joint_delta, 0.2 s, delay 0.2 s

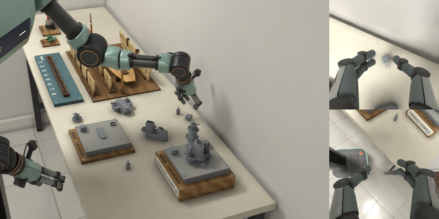R joints -37 41 130 60 -59 18, 300 -201 139, 25 55 -79, 97 -11 23, 57, tips 0 -38 145, 12 37 147, -12 37 147. L joints 28 13 60 -13 -80 142, 580 454 79, 10 43 -90, 84 -52 -15, 38, tips 0 28 145, 12 -27 146, -12 -27 146. Torso joints 837. Base. Camera 880 -1172 1041, -21 83 -52, 97 25 1

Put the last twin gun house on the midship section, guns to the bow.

R501500500500500500501t500500500i500500500m500500500 L512493427490559515501t500500500i500500500m500500500 B500500500
